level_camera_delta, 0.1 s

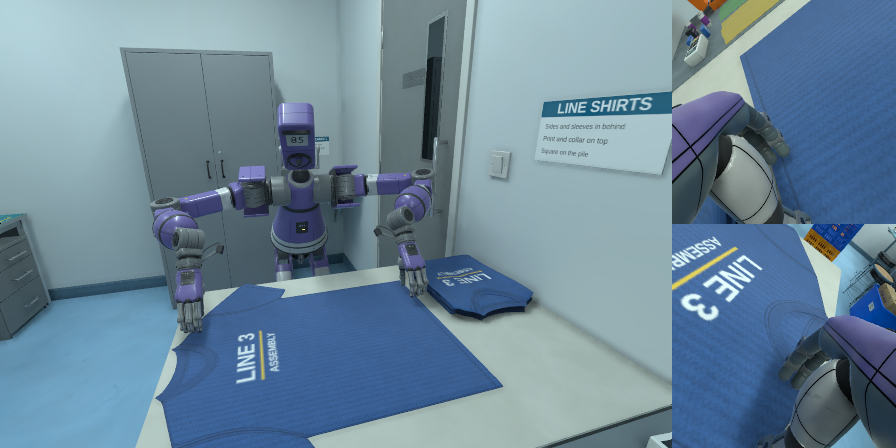R -384 500 750, 0 100 0, 25 0 -97, 56, tips 15 11 124, 21 83 126, 4 82 125, -12 83 122. L 217 498 903, 0 100 0, -24 0 97, 56, tips 15 -11 124, 21 -82 125, 4 -83 125, -12 -83 122. Base. Camera 1334, -1 30 95, 100 2 0

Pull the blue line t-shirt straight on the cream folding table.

R501512501t500500500i500500500m500500500r500500500 L500513501500500500500t500500500i500500500m500500500r500500500
